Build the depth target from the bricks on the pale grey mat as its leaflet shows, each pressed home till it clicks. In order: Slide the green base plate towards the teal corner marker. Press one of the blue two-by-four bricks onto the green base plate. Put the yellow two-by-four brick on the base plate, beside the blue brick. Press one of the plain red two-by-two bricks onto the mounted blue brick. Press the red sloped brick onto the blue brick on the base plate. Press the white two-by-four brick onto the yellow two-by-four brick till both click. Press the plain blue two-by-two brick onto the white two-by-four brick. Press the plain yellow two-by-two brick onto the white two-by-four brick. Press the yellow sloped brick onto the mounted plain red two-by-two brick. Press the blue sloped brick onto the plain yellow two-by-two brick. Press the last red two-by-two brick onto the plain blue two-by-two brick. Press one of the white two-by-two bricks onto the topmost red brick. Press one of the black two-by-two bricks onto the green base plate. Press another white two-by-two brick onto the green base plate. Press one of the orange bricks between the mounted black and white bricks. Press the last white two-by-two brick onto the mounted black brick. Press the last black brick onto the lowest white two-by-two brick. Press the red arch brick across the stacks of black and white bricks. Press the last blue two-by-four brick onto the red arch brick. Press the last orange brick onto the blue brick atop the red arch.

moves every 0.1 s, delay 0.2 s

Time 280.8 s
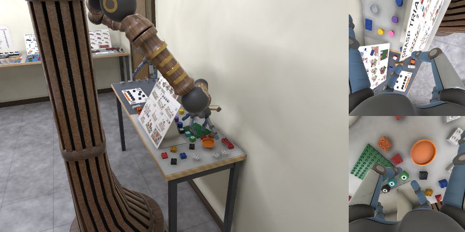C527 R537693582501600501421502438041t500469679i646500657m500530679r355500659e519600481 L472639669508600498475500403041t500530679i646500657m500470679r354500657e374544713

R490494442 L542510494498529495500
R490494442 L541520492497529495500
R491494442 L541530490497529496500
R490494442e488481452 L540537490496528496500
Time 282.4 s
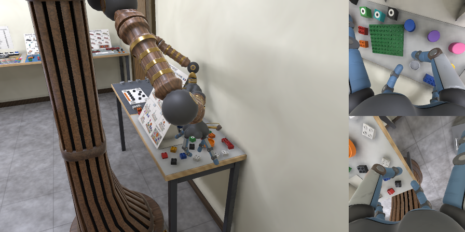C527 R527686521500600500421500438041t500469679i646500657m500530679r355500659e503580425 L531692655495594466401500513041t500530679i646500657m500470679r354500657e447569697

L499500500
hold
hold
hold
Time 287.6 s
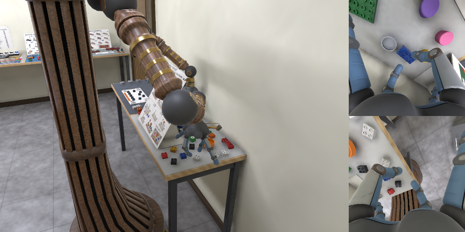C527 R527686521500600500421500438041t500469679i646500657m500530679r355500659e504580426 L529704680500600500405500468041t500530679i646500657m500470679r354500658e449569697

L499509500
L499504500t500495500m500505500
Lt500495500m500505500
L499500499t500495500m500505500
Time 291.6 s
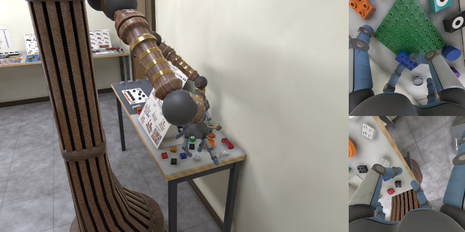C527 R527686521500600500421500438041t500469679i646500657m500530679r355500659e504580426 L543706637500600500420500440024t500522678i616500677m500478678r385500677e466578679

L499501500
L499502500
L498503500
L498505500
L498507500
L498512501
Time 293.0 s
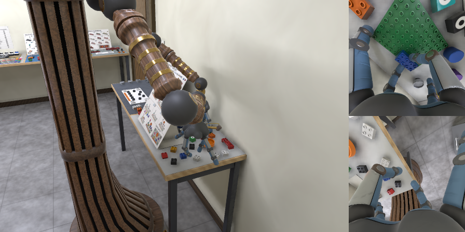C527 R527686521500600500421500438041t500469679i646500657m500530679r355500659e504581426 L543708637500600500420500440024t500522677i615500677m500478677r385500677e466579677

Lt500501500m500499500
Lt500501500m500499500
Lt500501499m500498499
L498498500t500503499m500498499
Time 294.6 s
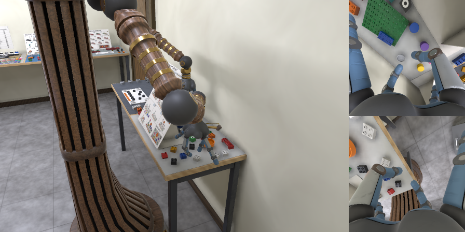C527 R527686521500600500421500438041t500469679i646500657m500530679r355500659e504580426 L518675658504600493409501458041t500530679i645500659m500470679r355500659e434553711

L462466531496510500500i502500498e458465518
L462466531496510500500i504500496e458465514
L463466532496509500500e457464511
L462468531496509500500e458467507
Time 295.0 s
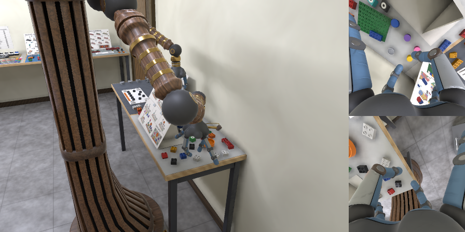C527 R527686521500600500421500438041t500469679i646500657m500530679r355500659e504580426 L502660672505599488404501471041t500530679i643500660m500470679r354500658e413537719

L457478529496511500500e457474503
L453492527496513500500e458485499
L454514520495513501500e466499497
L457532511495512501500e476514495
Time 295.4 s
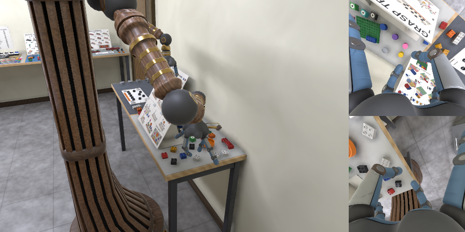C527 R527686522500600500421500438041t500469679i646500657m500530679r355500659e504580426 L484649685503598482401501487041t500530679i643500660m500470679r354500657e392525721

L460541505495512501500e482522494
L462543504496511501500e486525493
L463544503497511500500e489525493
L464544502497511500500e490526492
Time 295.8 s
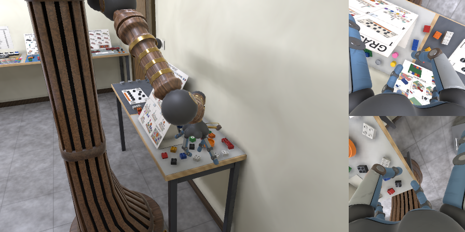C527 R527686522500600500421500438041t500469679i646500657m500530679r355500659e504580426 L465664690498597474400500507041t500530679i643500660m500470679r354500657e383534718

L466540502497510501500e484535487
L470535501498509501500e486534486
L474529501498508501500
L480523501499506501500
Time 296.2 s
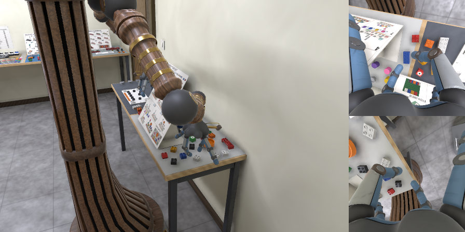C527 R527686522500600500421500438041t500469679i646500657m500530679r355500659e504580426 L450683692494595469403501523041t500530679i643500660m500470679r354500657e376548712

L487516500500504501500
L491510499500502501500
L495504499
hold
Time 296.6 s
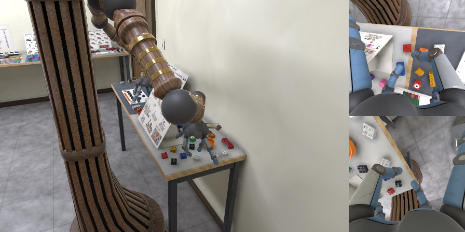C527 R527686522500600500421500438041t500469679i646500657m500530679r355500659e504580426 L441693692490594467405500531041t500530679i643500660m500470679r354500657e375553710

hold
hold
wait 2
L500499499
hold
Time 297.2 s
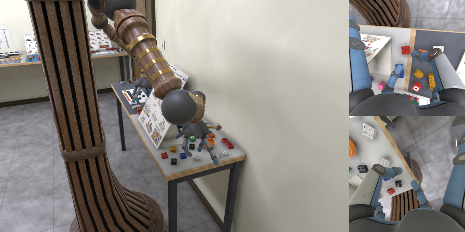C527 R527686522500600500421500438041t500469679i646500657m500530679r355500659e504580426 L441693692489594468405500531041t500530679i643500660m500470679r354500657e375553710

L500499499
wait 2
L500507498
L500515497
L500515497
L500510498
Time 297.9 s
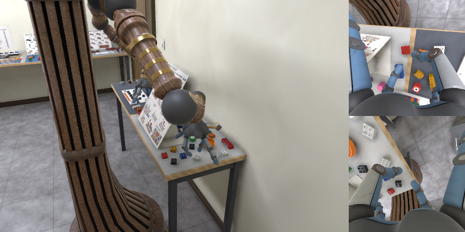C527 R527686522500600500421500438041t500469679i646500657m500530679r355500659e504580426 L441696692489594467405500531041t500530679i643500660m500470679r354500657e376555710

L499506499
L499503499
L496502499r501500501
L492501499
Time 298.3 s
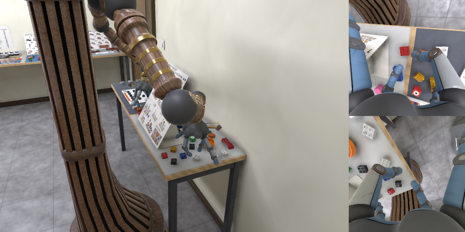C527 R527686521500600500421500438041t500469679i646500657m500530679r355500659e504580426 L441700692490594469405500531041t500530679i643500660m500470679r353500657e377558709

L486501498
L482501497e492497499
L481500497r503501503
L481500497r504501504
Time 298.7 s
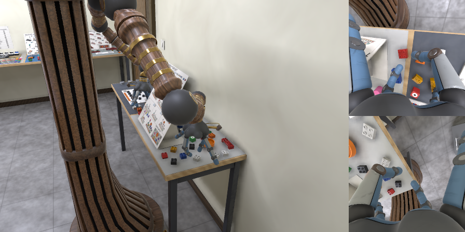C527 R527686522500600500421500438041t500469679i646500657m500530679r355500659e504580426 L436700691490595469405500531041t500530679i643500660m500470679r352500655e373556708

L485500497
L490500498r505501504
L494500498498500501500
hold
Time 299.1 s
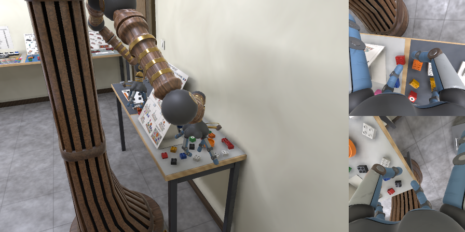C527 R526686521500600500421500438041t500469679i646500657m500530679r355500659e504580426 L431700691490595469405500531041t500530679i643500660m500470679r353500656e369555708

hold
L498493499r505501504
L499486501499501501500
L504487512503506499500r501500501
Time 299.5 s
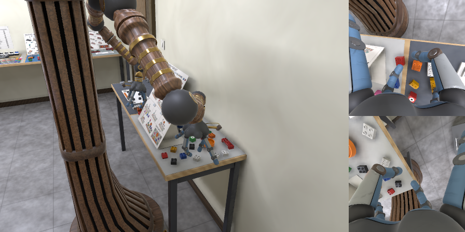C527 R527686522500600500421500438041t500469679i646500657m500530679r355500659e504580426 L430699691490594469405500532041t500530679i643500660m500470679r355500658e368554708

L509493525507512497500r498499499
L512500536509517495500
L514505542511521494500r498500499e512499504
L513506541511520493500e503506499
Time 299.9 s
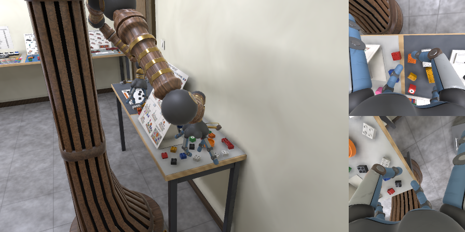C527 R527686522500600500421500438041t500469679i646500657m500530679r355500659e504580426 L435696704490598481414501551041t500530679i643500660m500470679r354500658e372550711

L511506536510517493500e500506498
L508505530509515493500
L507504523507512494500
L505503516505508496500
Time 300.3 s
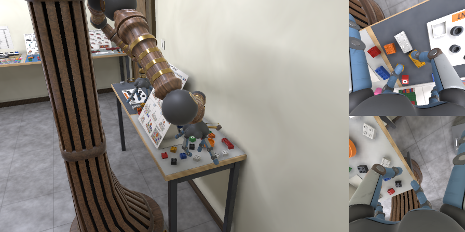C527 R526686522500600500421500438041t500469679i646500657m500530679r355500659e504580426 L439699719496600495429501570041t500530679i643500660m500470679r355500658e373551710

L503502509503505497500
L501501504
hold
hold
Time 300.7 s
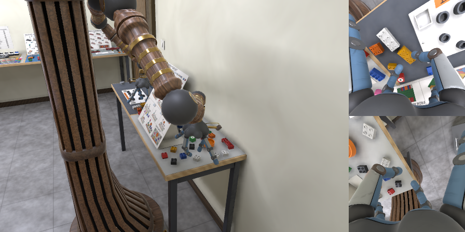C527 R527686522500600500421500438041t500469679i646500657m500530679r355500659e504581426 L441701725500600499435500576041t500530679i643500660m500470679r355500658e374552710

hold
L500505498
L501512498501499500500e500517493
L501515498e496524488
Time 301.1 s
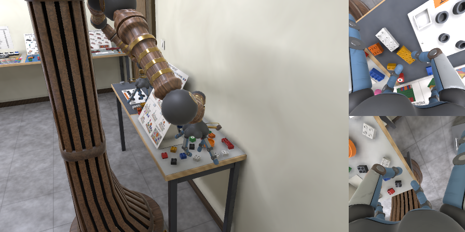C527 R526686522500600500421500438041t500469679i646500657m500530679r355500659e504580426 L441702725500600500435500576041t500530679i643500660m500470679r355500658e374553710

L499514499t500497500i503500498m500503500e498520490
L499510499t500495500m500505500
L499506499t500495500m500506500
L500503499t500495500m500506500
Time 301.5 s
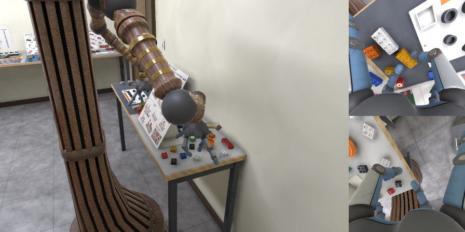C527 R526686522500600500421500438041t500469679i646500657m500530679r355500659e504580426 L442708724500600500434500575036t500527679i645500659m500472679r355500658e373561706

L500500499500500500500t500495500m500506500
Lt500499500m500503500
L499498499t500489493i497500503m500518490r501500501
L499491499t500477485i493500506m500534477r504500504
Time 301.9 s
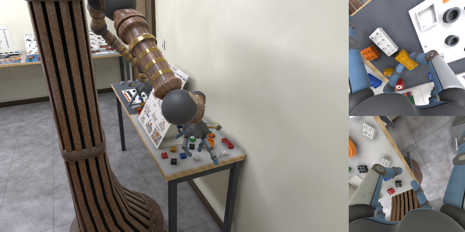C527 R527686522500600500421500438041t500469679i646500657m500530679r355500659e504580426 L442709724500600500434500575028t500524680i646500657m500476680r355500658e374561706

L501481498500499500500t500469478i492500506m500544465r508500507
L509474495500493500500t500470480i492500506m500542467r509500507
L518470491500485500500i492500506r508500506
L528470486500477500500i492500505m500542468r508500506
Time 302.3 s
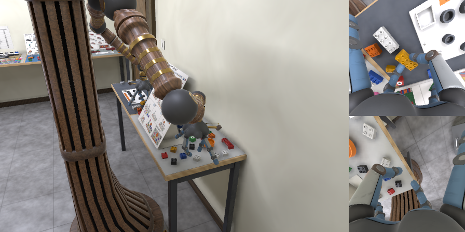C527 R526686522500600500421500438041t500469679i646500657m500530679r355500659e504580426 L443702724500600500431500572024t500522677i638500664m500478678r362500664e371558707

L535473484500472500500i492500505r508500505
L539476482500470500500i492500505r508500505e513510500
L540477481500469500500i492500505r504500503e516512500
L540476480500469500500i492500505r506500503e517514498
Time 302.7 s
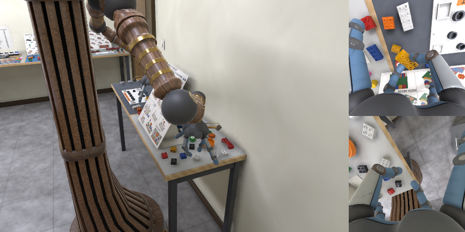C527 R527686522500600500421500438041t500469679i646500657m500530679r355500659e504581426 L460688716500600501406500533024t500522678i628500671m500478678r373500672e373559707

L541474477500470500500i491500504r504500502e519514498
L541472472500473500500i493500504r499500499e522513499
L540473467500478499500i494500503
L538479462500485499500
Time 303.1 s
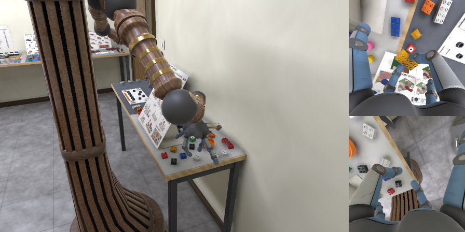C527 R527686522500600500421500438041t500469679i646500657m500530679r355500659e504580426 L476678707500600500400500494024t500522678i619500676m499478678r380500677e381565706

L537488457500491500500
L537499454500493500500e539518495
L538506455500493500500
L538511456500494500500
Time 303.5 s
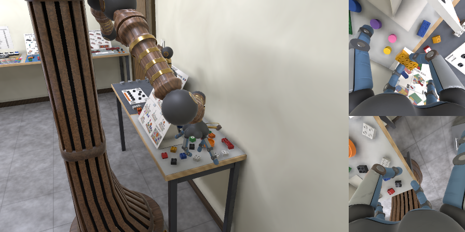C527 R527686522500600500421500438041t500469679i646500657m500530679r355500659e504581426 L493673689500600500403500475024t500522678i616500677m499478678r376500674e395572705

L538514456500494499500
L537515457500493499500e542523481
L537516457500492499500e544520479
L537517457500493499500
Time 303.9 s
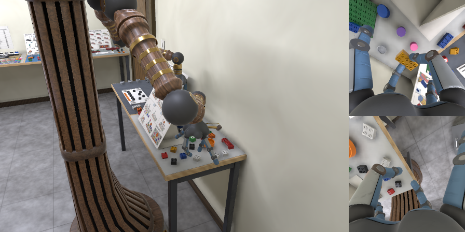C527 R527686522500600500421500438041t500469679i646500657m500530679r355500659e504581426 L511679670500600500406500465024t500522678i616500677m499478678r376500674e413583697

L537518458500493499500
L537518459500493499500
L536518459500493499500e543513471
L536518459501493498500m501543467e544509470
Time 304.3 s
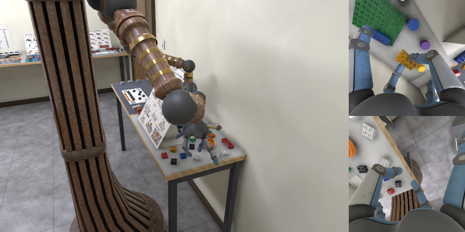C527 R527686521500600500421500438041t500469679i646500657m500530679r355500659e504580426 L528687651499600500411499454024t500522678i616500677m499478678r376500674e433592685

L537518460501493498500e543508467
L534517462500494498500e540506466
L530516467500494498500e535503469
L524514474500495498500
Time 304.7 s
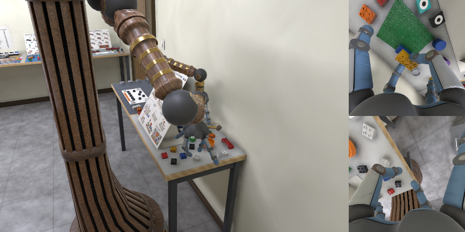C527 R527686521500600500421500438041t500469679i646500657m500530679r355500659e504580426 L544696633499600500417499445024t500522678i616500677m500478678r376500674e452595671

L518512480500497498500
L510510489
L504509496
L501507500500500499500
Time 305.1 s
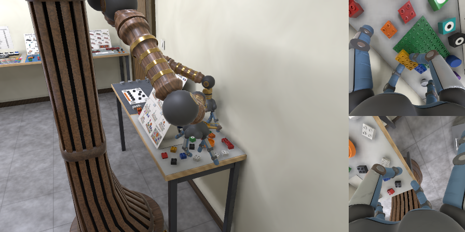C527 R527686521500600500421500438041t500469679i646500657m500530679r355500659e504580426 L552702624499600500420500440024t500522678i616500677m500478678r376500674e462595661

L500504501
hold
L499500501
hold
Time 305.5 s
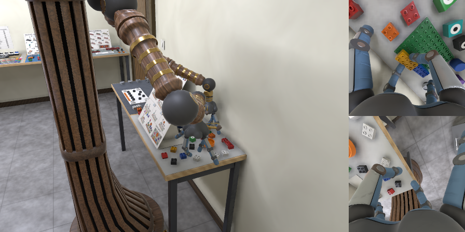C527 R527686521500600500421500438041t500469679i646500657m500530679r355500659e504580426 L553705623500600500420500440024t500522678i616500677m500478678r376500674e463596659

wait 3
L498499501
L498499502
hold
hold
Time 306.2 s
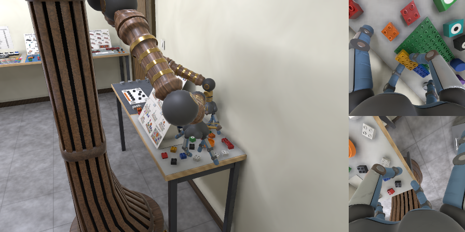C527 R527686521500600500421500438041t500469679i646500657m500530679r355500659e504580426 L553705624500600501420500440024t500522678i616500677m500478678r376500674e462596659

hold
L497499502500499500500
L496500503
L497501502
L498502501
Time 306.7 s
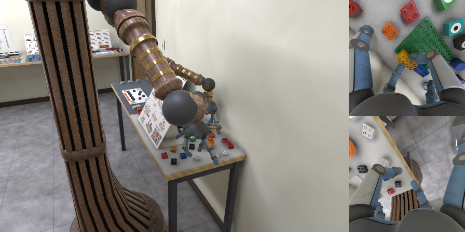C527 R527686521500600500421500438041t500469679i646500657m500530679r355500659e504580426 L553705624500600501421500439024t500522678i616500677m500478678r376500674e462596660

L499502500
L499501500
L498500500500499499500
hold
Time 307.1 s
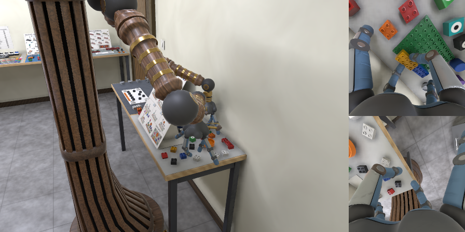C527 R527686521500600500421500438041t500469679i646500657m500530679r355500659e504580426 L552706625500600501421500439024t500522678i616500677m500478678r376500674e462596659

hold
L499499500
hold
L499500500
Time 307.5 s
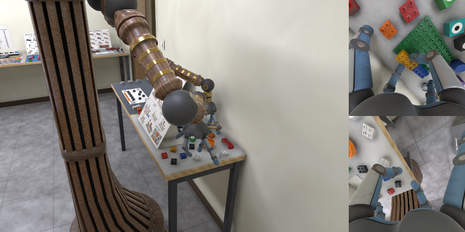C527 R527686521500600500421500438041t500469679i646500657m500530679r355500659e504580426 L552706625500600501421501439024t500522678i616500677m500478678r376500674e461597659

L499501500499501500500
L499502500
L499503501500500500500
L498505501
L498508501
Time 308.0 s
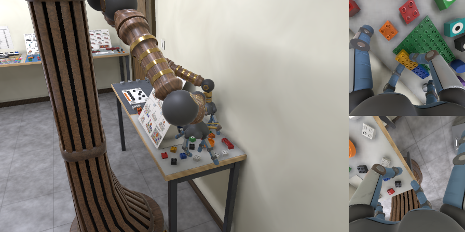C527 R527686521500600500421500438041t500469679i646500657m500530679r355500659e504580426 L552707624500600500421500439024t500522678i616500677m500478678r376500674e462597659

L498513501
L498517501e507500493
L498517501m500542469
hold
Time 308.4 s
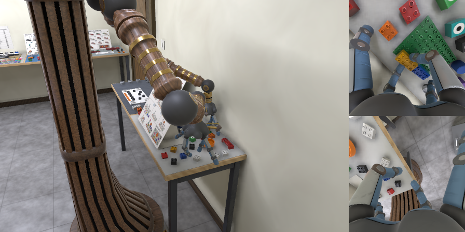C527 R526686521500600500421500438041t500469679i646500657m500530679r355500659e504580426 L553708624501600500421500439024t500522677i616500677m500479677r376500674e463596658

hold
hold
L497504501
L497496501
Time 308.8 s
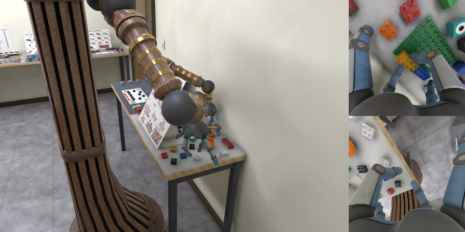C527 R527686521500600500421500438041t500469679i646500657m500530679r355500659e504581426 L553708624500600500421500439024t500523678i616500677m500480676r376500674e463596658

L497490500
L497486500
hold
L498499500
